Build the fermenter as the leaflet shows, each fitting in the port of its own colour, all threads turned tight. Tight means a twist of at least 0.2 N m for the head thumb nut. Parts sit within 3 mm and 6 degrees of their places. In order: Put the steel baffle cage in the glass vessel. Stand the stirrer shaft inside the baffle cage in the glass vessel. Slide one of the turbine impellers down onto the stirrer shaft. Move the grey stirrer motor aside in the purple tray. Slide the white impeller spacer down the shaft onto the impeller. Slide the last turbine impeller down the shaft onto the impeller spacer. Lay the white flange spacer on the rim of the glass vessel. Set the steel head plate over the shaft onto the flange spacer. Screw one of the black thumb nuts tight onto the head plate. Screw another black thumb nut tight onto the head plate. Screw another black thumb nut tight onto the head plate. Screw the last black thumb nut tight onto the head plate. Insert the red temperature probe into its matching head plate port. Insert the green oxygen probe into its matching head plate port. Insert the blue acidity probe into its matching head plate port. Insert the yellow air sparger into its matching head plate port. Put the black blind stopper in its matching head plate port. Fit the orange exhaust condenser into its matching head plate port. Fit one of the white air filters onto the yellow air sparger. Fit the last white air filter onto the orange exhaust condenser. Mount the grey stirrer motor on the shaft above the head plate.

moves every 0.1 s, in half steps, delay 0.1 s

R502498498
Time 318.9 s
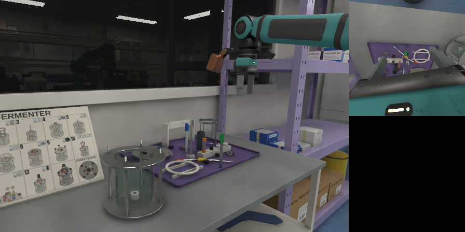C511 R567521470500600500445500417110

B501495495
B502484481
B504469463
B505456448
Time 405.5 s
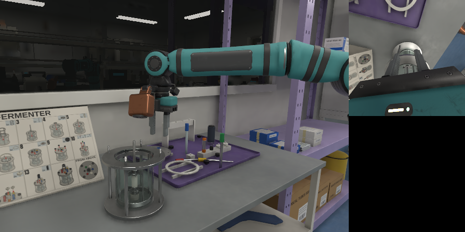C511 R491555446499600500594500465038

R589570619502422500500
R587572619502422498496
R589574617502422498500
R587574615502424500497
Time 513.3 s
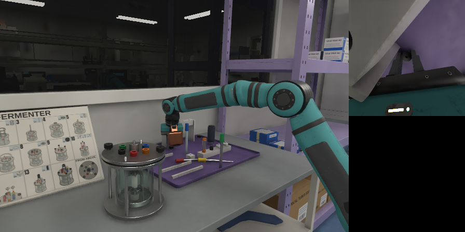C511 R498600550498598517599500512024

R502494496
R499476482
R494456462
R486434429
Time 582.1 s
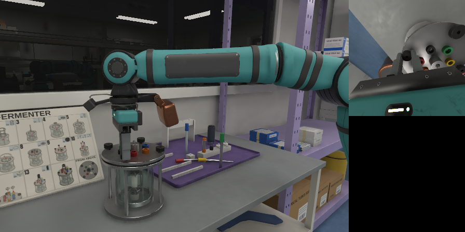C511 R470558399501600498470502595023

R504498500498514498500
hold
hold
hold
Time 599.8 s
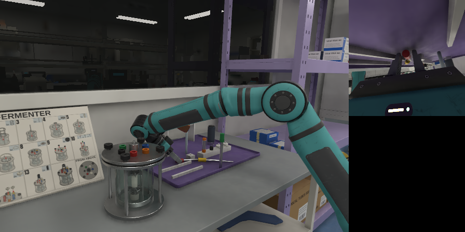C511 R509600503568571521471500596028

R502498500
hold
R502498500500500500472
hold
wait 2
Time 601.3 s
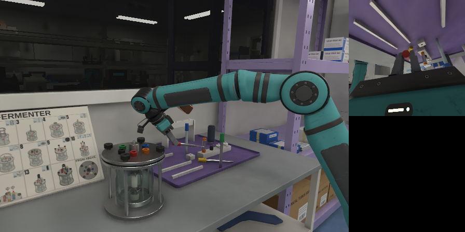C511 R504574491551584520463500593017

R451380377470474562500
R450382373466474562500
R448382369464474562500
R450380367461474560500
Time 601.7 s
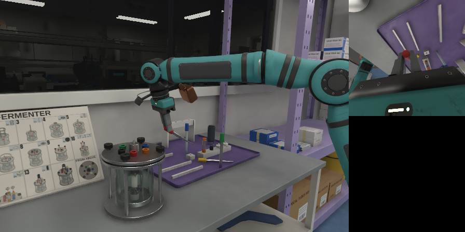C511 R495555472518598510450500587017

R450378367459474558500
R452376365457474557500
R452374363455474557500
R454374360453474555500
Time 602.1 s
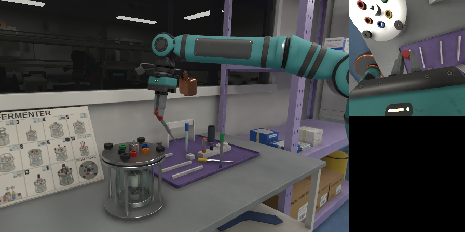C511 R487536450486598489438500578017

R454374360451474553500
R456386358453476547500
R455402354460480536500
R462444372469486526500
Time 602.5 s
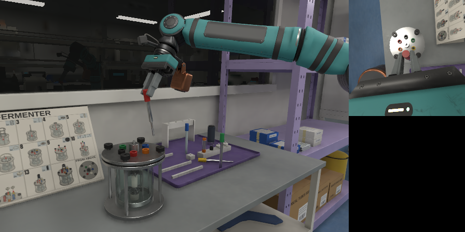C511 R479517428463584461427500569017

R472502405
R485544445
R494558474
R499544490498500502500
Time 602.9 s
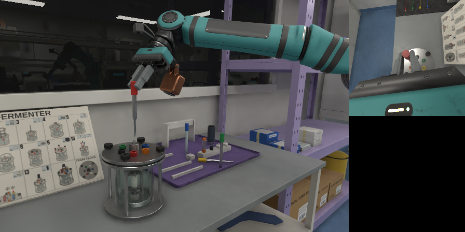C511 R474513410457574449423500564017

R502524498
hold
hold
R504498500
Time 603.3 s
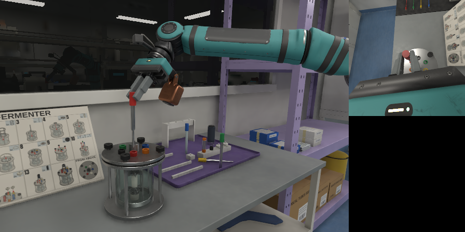C511 R473519409456573448423500564017

hold
R504500500
R504516498
R502536498498500502500
R504552498
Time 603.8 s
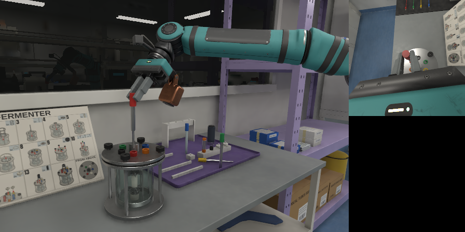C511 R474520409456573448423500564017

R504560500
R504556500
R504546500
R502530500
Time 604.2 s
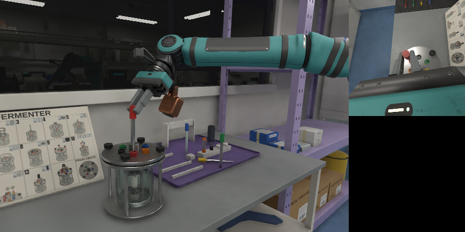C511 R474530409456572447423500564017

R504514500
hold
hold
hold
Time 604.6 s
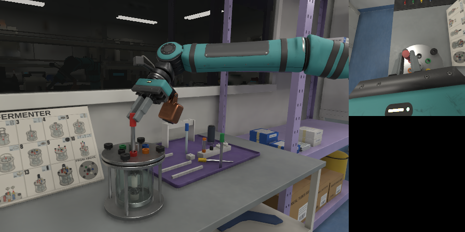C511 R474534409456573447423500564017

R502498500
R502502500
R502506500
R504508500
R504508500
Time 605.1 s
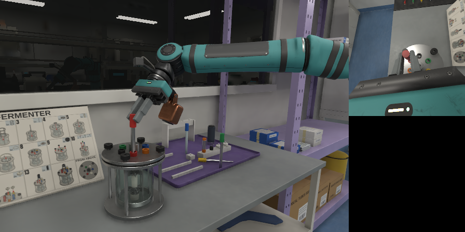C511 R473535409456573447423500564017

R504508500
R502506500
R502504500
hold
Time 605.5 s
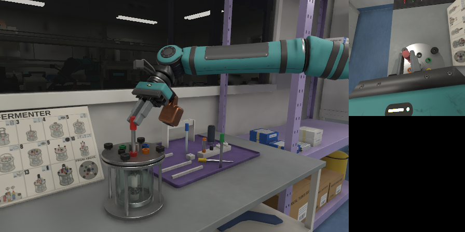C511 R474536409456573448423500564017

hold
hold
R502520500
R502544500
R502566500
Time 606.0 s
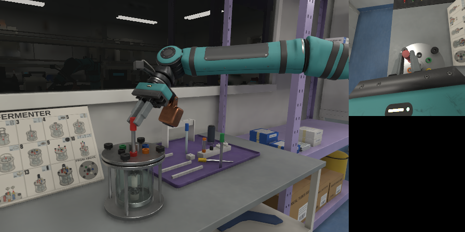C511 R474537409456573447423500564017

R502574500
R502564500
R504548500
R504528500
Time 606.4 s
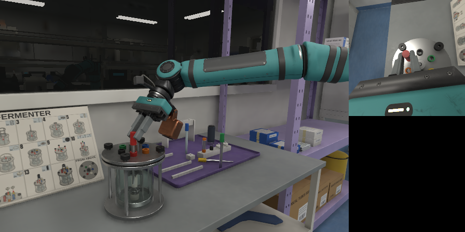C511 R473549409456572447423500564017

hold
hold
hold
hold
